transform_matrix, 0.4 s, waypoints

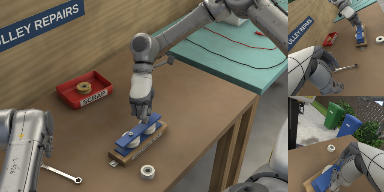R 562 -62 82, -14 0 -99, -43 90 6, 12, tips 16 30 122, 18 71 123, 7 46 78, -11 44 69. L 594 319 178, 0 0 -100, -57 82 0, 43, tips 14 -21 134, 26 -80 135, 7 -81 135, -11 -43 71. Base. Camera 12 628 861, 50 -61 -61, -77 -64 1
right matrix: -0.893 -0.428 -0.139 0.562 -0.432 0.902 -0.002 -0.062 0.126 0.058 -0.990 0.082; gripper: 0.012; thumb: 0.016 0.030 0.122; index: 0.018 0.071 0.123; middle: 0.007 0.046 0.078; ring: -0.011 0.044 0.069
left matrix: -0.821 -0.571 -0.002 0.594 -0.572 0.821 0.002 0.319 0.001 0.002 -1.000 0.178; gripper: 0.043; thumb: 0.014 -0.021 0.134; index: 0.026 -0.080 0.135; middle: 0.007 -0.081 0.135; ring: -0.011 -0.043 0.071
base: 0.000 0.000 0.000

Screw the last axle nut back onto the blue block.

right matrix: -0.210 -0.975 -0.078 0.561 -0.968 0.219 -0.124 -0.061 0.138 0.050 -0.989 0.083; middle: 0.007 0.047 0.079; ring: -0.011 0.044 0.070
left matrix: -0.821 -0.571 -0.002 0.594 -0.571 0.821 0.001 0.319 0.001 0.002 -1.000 0.178
